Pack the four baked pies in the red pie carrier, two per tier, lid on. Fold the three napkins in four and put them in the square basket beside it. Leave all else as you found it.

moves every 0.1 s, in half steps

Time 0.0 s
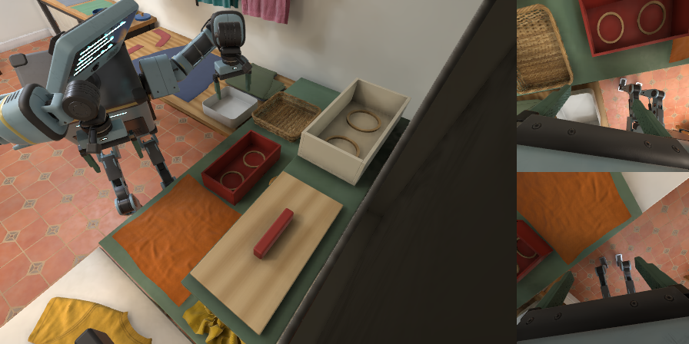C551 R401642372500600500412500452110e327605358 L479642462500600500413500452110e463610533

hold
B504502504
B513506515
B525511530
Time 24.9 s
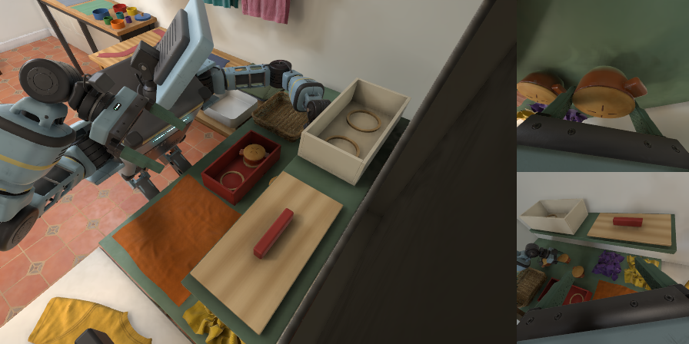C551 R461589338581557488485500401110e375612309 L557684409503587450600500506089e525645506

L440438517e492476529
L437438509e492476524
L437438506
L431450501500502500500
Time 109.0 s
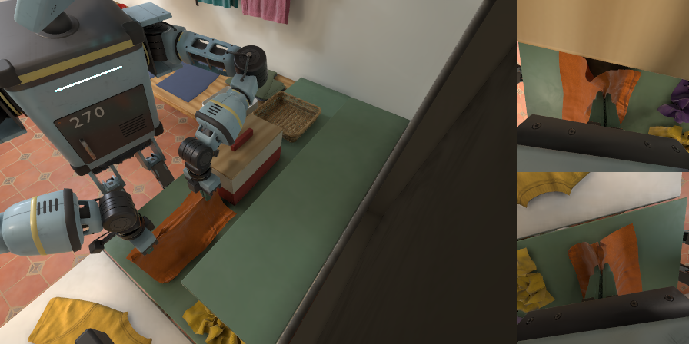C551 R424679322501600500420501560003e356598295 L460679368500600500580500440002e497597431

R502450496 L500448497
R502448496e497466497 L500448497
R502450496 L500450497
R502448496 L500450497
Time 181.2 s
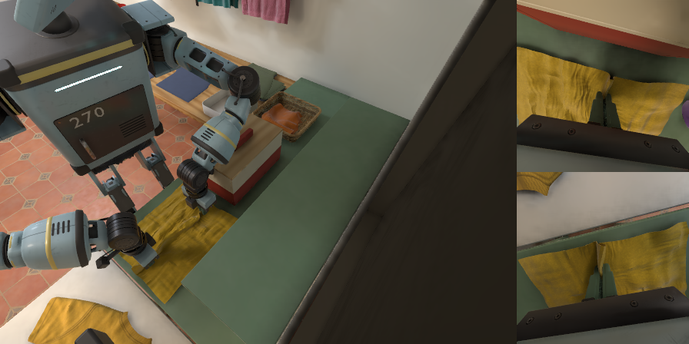C551 R419701320500600500420500560002e351618297 L455700367500600500580500440002e492609424

hold
hold
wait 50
R500496500 L499498501
R500490500 L499492501
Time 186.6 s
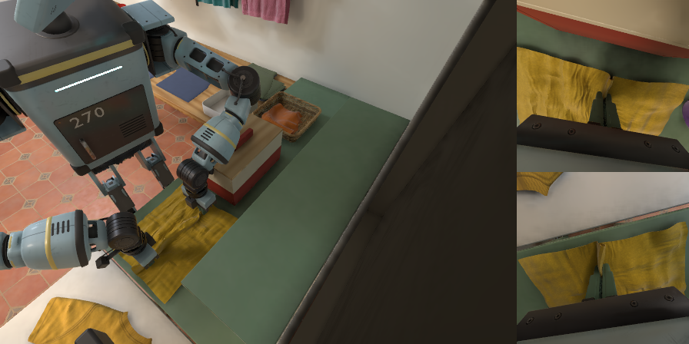C551 R419700320500600500420500560002e351618297 L455700367500600500580500440002e492609424

R501482499 L500482500
R500476500 L500476500
R500472500 L501472499
R501466499 L501466499
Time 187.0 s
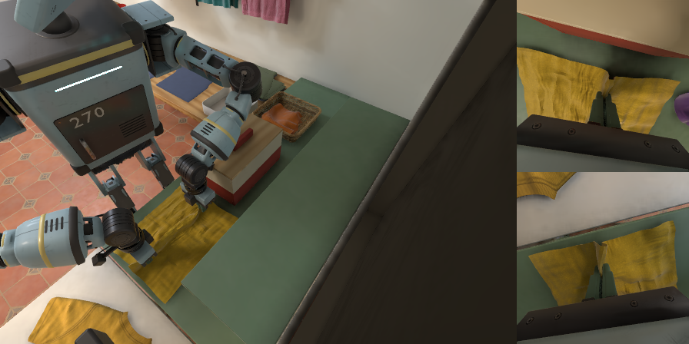C551 R419695320500600500420500560002e350616296 L455694367500600500580500440002e493607425

R501460499 L501458499
R500454497e498472491 L501454499
R503452497e499470493 L501452499e506466503
R501452499e497474494 L501452499
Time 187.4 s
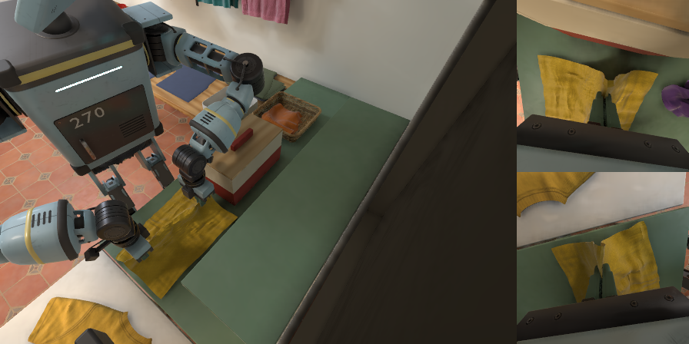C551 R420684319500600500420500560002e350610294 L455684366500600500580500440002e495601426

R504452496e499476496 L503452497
R506454495e500476497 L507456496
R510454493 L512454492
R515454489 L513454491
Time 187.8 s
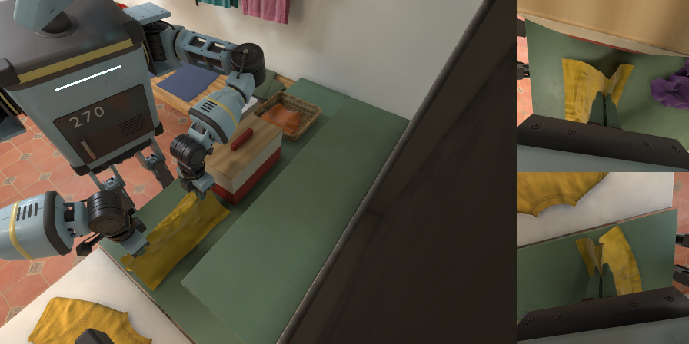C551 R421674318500600500420500560002e349605294 L457674365500600500580500440002e495594427

R518460487 L516458488
R522458485 L521460484
R522460485 L522460483
R523460484 L521460484
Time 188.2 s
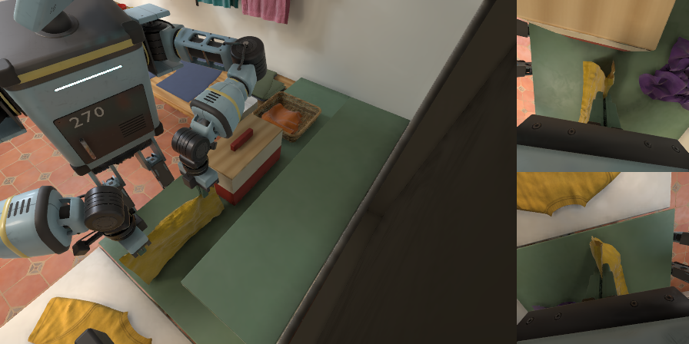C551 R426665315500600500420500560002e352600294 L462665362500600500580500440002e496590428

R522460483 L522460485
R521462484 L523462484
R518470487 L518470487
R513478491 L510478491
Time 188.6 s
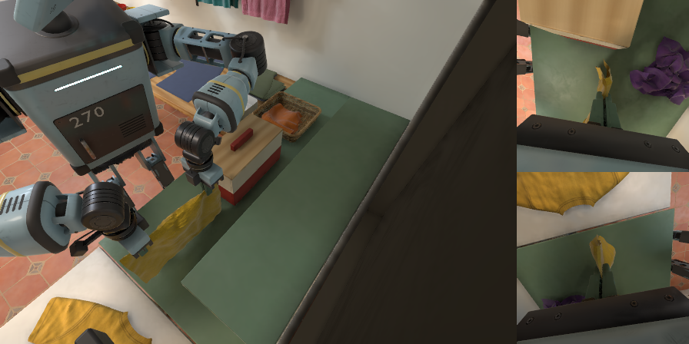C551 R430658312500600500420500560002e355597294 L465658359500600500580500440002e495586428

R506488495 L506488495
hold
hold
hold
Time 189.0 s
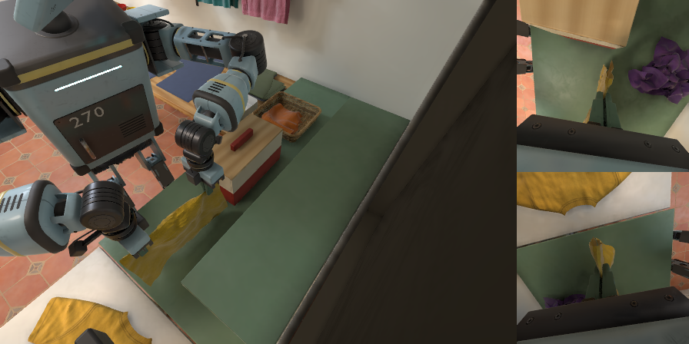C551 R431656311500600500420500560002e355596295 L466656358500600500580500440002e495585428

hold
hold
hold
hold
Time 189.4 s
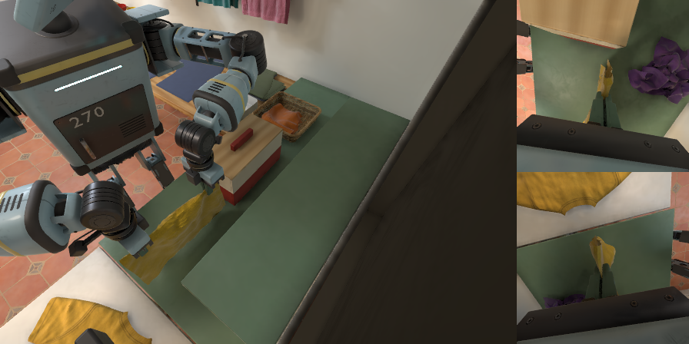C551 R431656311500600500420500560002e355596294 L466656358500600500580500440002e495585428

hold
hold
hold
hold
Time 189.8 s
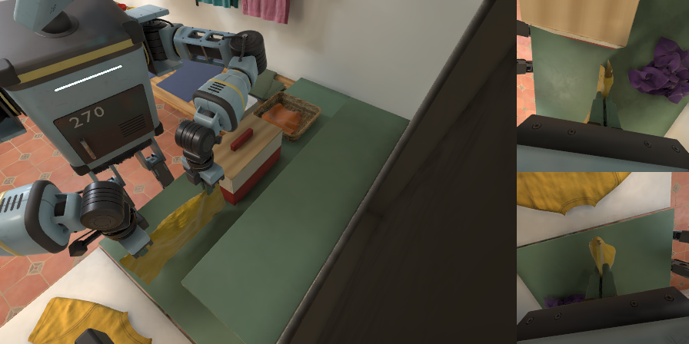C551 R431656311500600500420500560002e355596294 L466656358500600500580500440002e495585428

hold
hold
hold
hold
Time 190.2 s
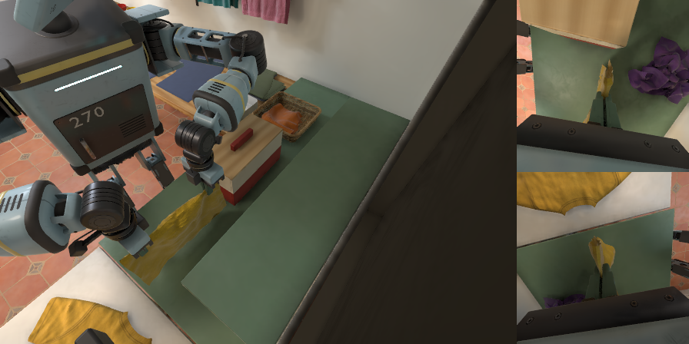C551 R431656311500600500420500560002e355596294 L466656358500600500580500440002e495585428

hold
hold
hold
hold
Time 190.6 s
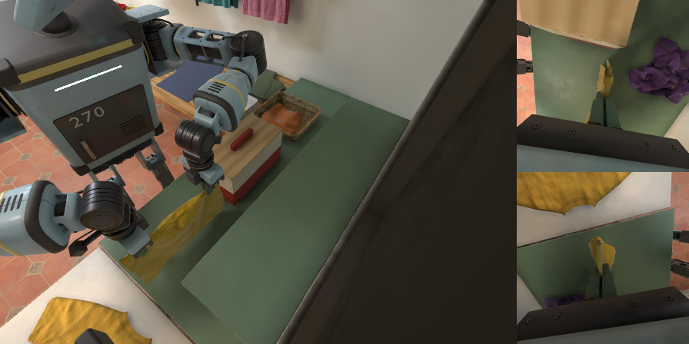C551 R431656311500600500420500560002e355596294 L466656358500600500580500440002e495585428

hold
R500508500 L500508500
R499516501499500499500 L499516501499500499500
R496526504497500494500 L496526504496500496500
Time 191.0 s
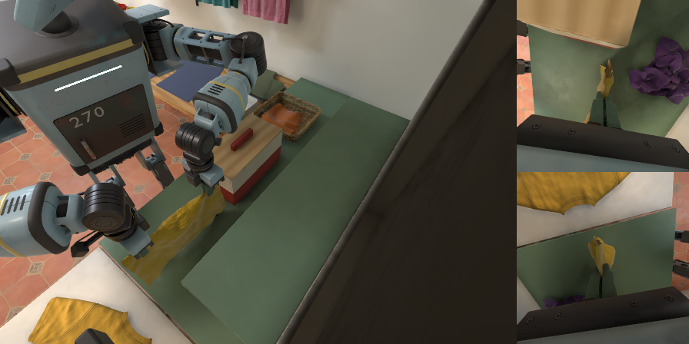C551 R430659311501600499420501560002e355597294 L466659358501600499580499440002e495586428

R493530507496500493500 L493530507496500493500
R485530511496500493500 L484530512496500493500
R478528515493500493500 L477528516493500493500
R474526519492500491500 L474528519493500493500
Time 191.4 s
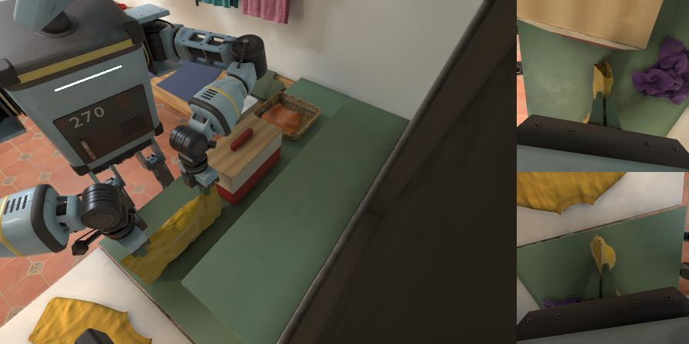C551 R427665314507600495421509560002e351600294 L462665361507600495580492440002e496589428

R472526520495500491500 L472528520495500491500e499502496
R474526519495500491500 L474526519495500491500
R474528519495500491500 L474526519493500493500
R474528519493500493500e480508496 L475526520493500493500
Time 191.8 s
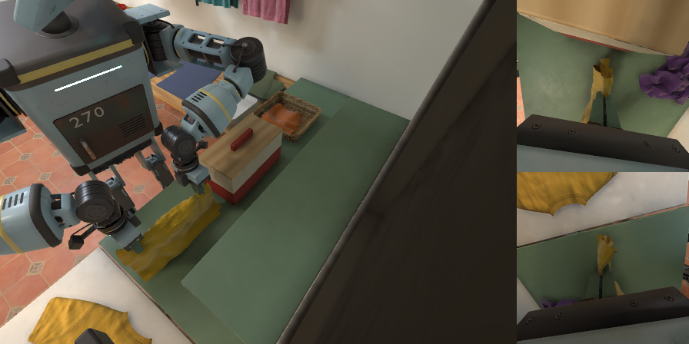C551 R421671318513599490421516559002e345603292 L456671366513599490579484441002e495590427

R475526520493500493500 L475526520495500491500
R474524519495500491500 L475526520495500491500
R474526519495500491500 L474526519495500491500
R475526517495500491500 L474526519495500491500
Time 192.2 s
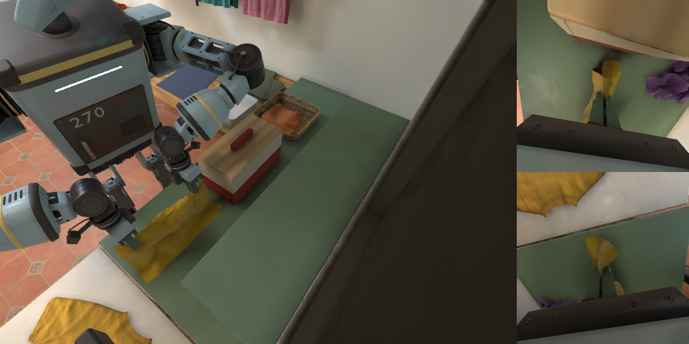C551 R415677323519597486422524558002e340606292 L451677370519597486577476441002e494593425

R475526517493500493500 L475526517493500493500
R477526519495500494500 L477524519495500494500
R478524517495502494500 L477524519496500493500
R477524516496502493500 L477524516496500493500e487518480
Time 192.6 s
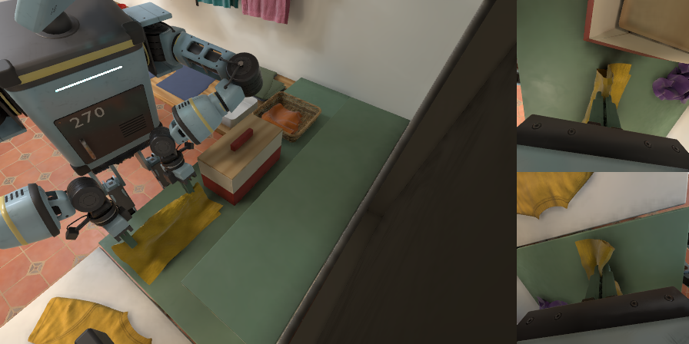C551 R410682327524595482424530558002e337610293 L446682374524595482576470443002e493598422

R477526516496500493500 L477526516496500493500e487518480
R477524516493500493500 L477524516495500494500
R478524517493500493500 L478526517495500494500
R478524517495500494500 L478524517496500493500
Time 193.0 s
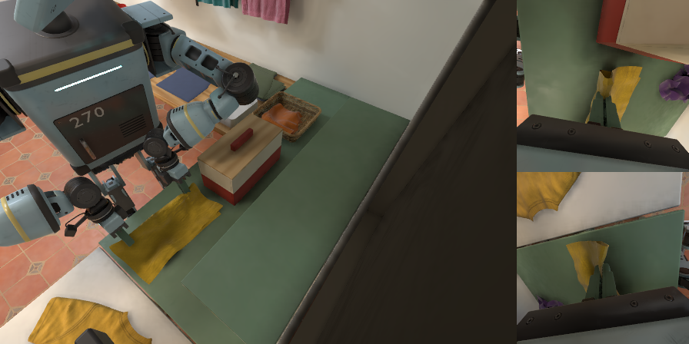C551 R405688331529593478426537556002e333615294 L441688378529593478574464444002e489603418

R477524516496500493500 L477524519496500493500
R478524515497500494500 L479524516495500494500
R481522515496500496500 L481522515496500496500
R482520513497500497500 L482520513
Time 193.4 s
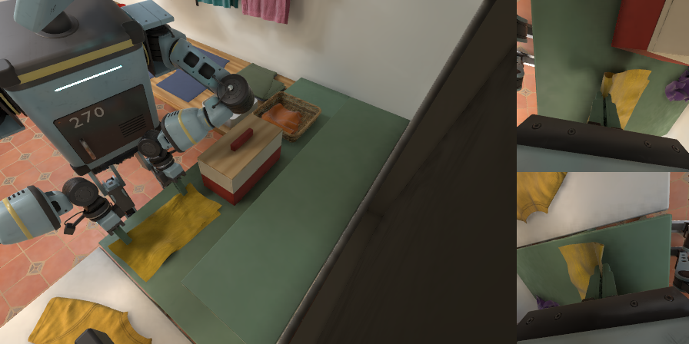C551 R400693334533591475427541555002e330620295 L436693381533591475573459445002e486610415

R484518512 L484518512499500499500
R485518511 L485518511
R485518511499500499500e500508503 L485518511500500497500
R488514508e500506503 L488514508
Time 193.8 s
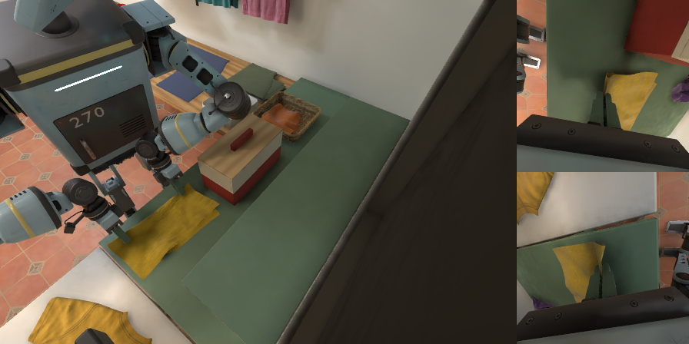C551 R397696336533591475428542555002e329623296 L433696383534591475572458445002e483615413

R494510505 L491510505
hold
R499502501
hold
hold
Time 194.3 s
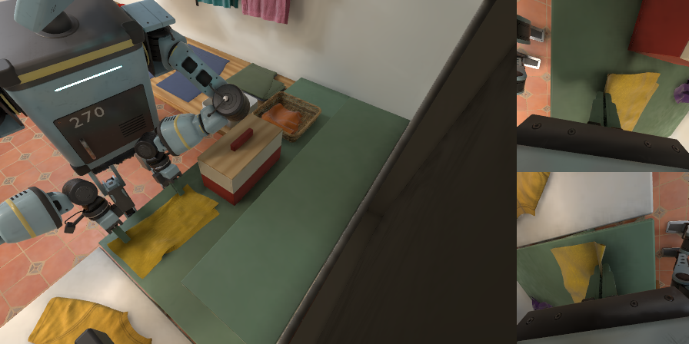C551 R396698337534591475428542555002e329624296 L432698384534591475572458445002e482616413

R500500500500500500518 L500500500500500500518
hold
hold
hold
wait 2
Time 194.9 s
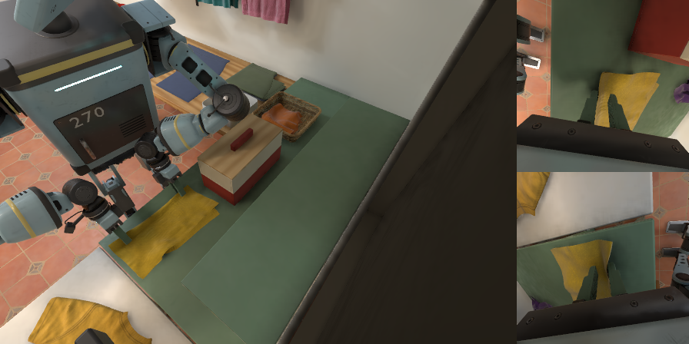C551 R396698337534591475428542555020e329624296 L432698384534591475572458445020e482616413

R499494501 L499494501
R496488504 L497488503
R493482504 L497482503
R491476505 L497476503e503484494
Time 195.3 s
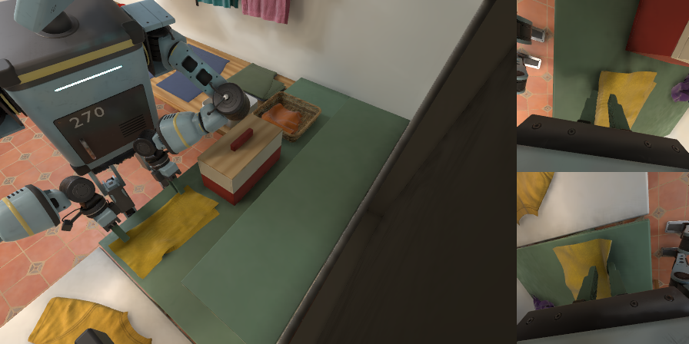C551 R395695338534591475428542555020e328623296 L432695385534591475572458445020e483615412

R491472505 L496472501e502480493
R493472501501500504500 L499472499501500501500
R499466493509500513500 L502468493507500510500
R505460485515500522500 L505464487515500519500
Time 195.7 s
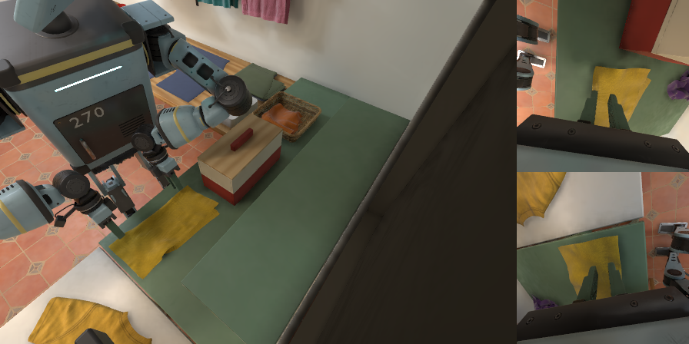C551 R394687337528594479425535556020e328619295 L431688384529593478574464444020e484610413

R511456479517498525500 L507462480517500525500
R513458472517496525505 L508462476517502525504
R515462460515490522500 L514460468516508521500
R518464451512486519503 L520460460516514518508
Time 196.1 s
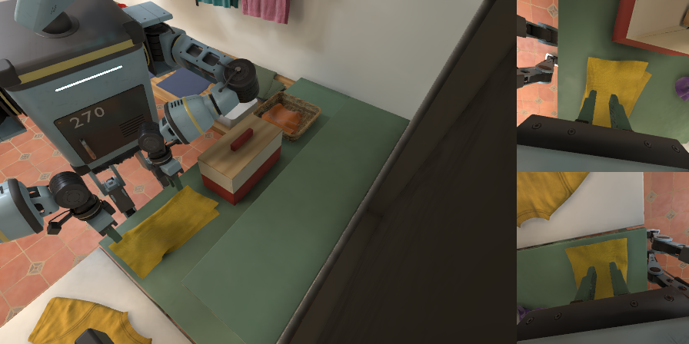C551 R398679329512599491418515555028e329608292 L434679378513599491576484437028e490601419

R519466447511484517500 L523462454513518518500
R519468447512484516500e509464495 L523464454512518516500
R516474458509486513500 L521472464511514512500
R511482471507490510500 L514480474508510509500e499486499
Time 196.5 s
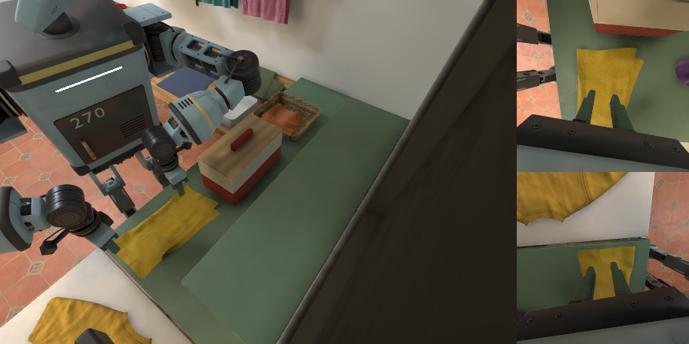C551 R401673320503600499412503548028e330601291 L438673370502600498570497429028e492596420

R505490485 L506490486504506504500e499490499
R500496494500498503503 L502498496501502501503e499496499
hold
hold
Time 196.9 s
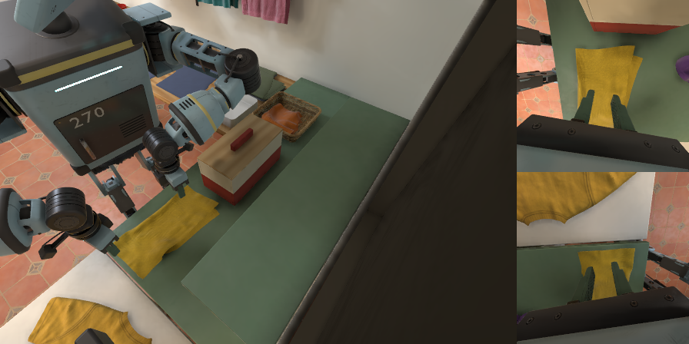C551 R402671318500600500411500545031e331600291 L439672368500600500568500427031e491594420

hold
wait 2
R509512498500500500495 L514508498503498497495
R517524495500500500485 L529518496506494495487
R527536491 L543530493509490492500
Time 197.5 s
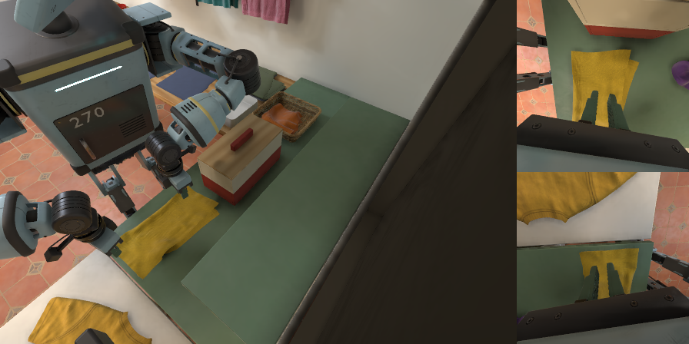C551 R404675317500600500411500545016e333601291 L443674367503600503570500429018e491595420

R536544489500500497492 L553536492512488489492
R540548488 L558540493515488486500
R537548487500500500494 L560540491515488486490
R532546490 L558540493513488488500
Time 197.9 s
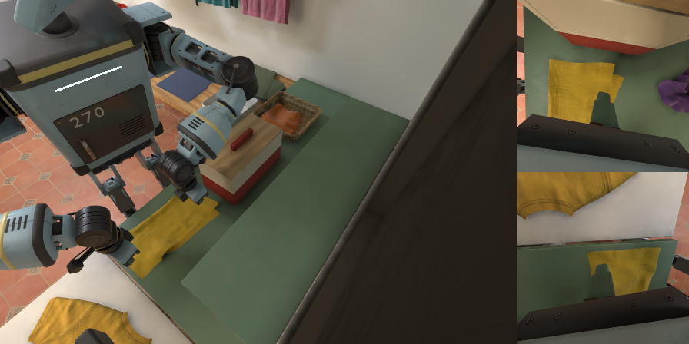C551 R412685314500600500411500545000e341607292 L456683365511598515577501436000e490599417

R524544494 L554540494512488489500
R516540496 L540540496509492492500
R509536498 L527540497
R504534499 L514540498500500497500
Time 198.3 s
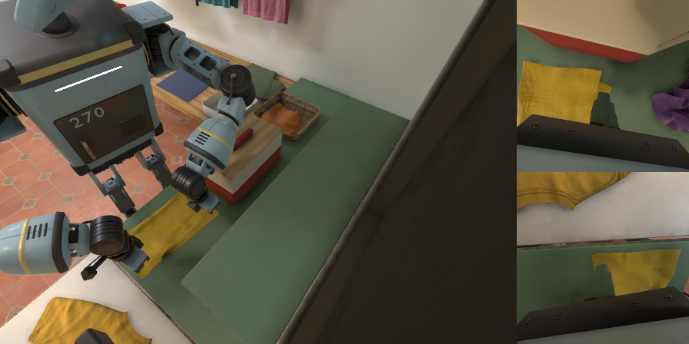C551 R415694314500600500411500545000e345611294 L464692365515597521580500440000e487604415

R503532497 L510536499
R503524500 L506530500
R501516501 L503524500
R500512500 L503518500
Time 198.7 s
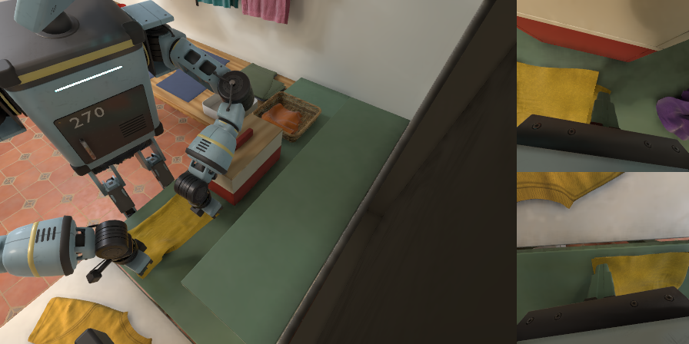C551 R416699313500600500411500545000e347614295 L465698364516597520580500440000e486608414

R500512500 L500514500
R500510500 L499510499
R500508500 L500508500
L500504500
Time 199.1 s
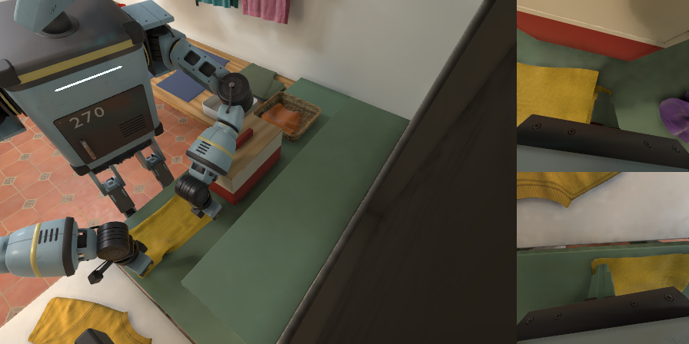C551 R416700313500600500411500545000e347615295 L465700364516597520580499440000e486609414

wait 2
L501504501
L503504506
L505504509
L508504512
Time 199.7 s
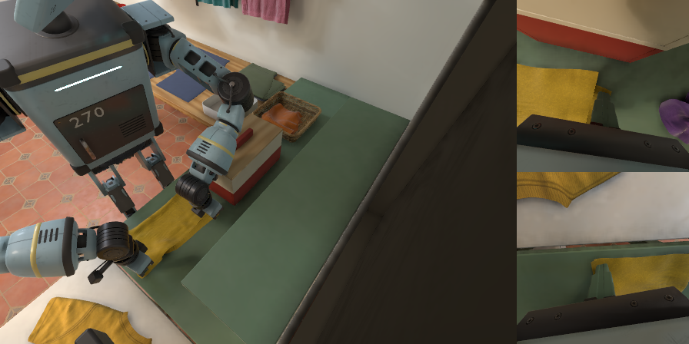C551 R416701313500600500411500545000e347615295 L465700365516597520580499440000e486609415

L509504513
L508504515
L508502515
L509502513
